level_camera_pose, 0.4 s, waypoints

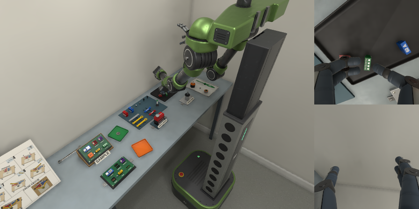R 183 614 1580, -57 21 79, -12 -98 17, 126, tips 0 -75 146, 12 74 147, -12 74 147. L 67 1050 1364, -2 100 0, 97 3 24, 24, tips 0 21 129, 12 -20 131, -12 -20 131. Base. Camera 1077, -1 65 76, 100 1 0
R546654645443521579488402517126t500500500i500500500m500500500 L517763591498600500597503524024t500500500i500500500m500500500 B500500500

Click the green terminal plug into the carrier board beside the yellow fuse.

L517764591497600499597503523022t500498500i500502500m500502500
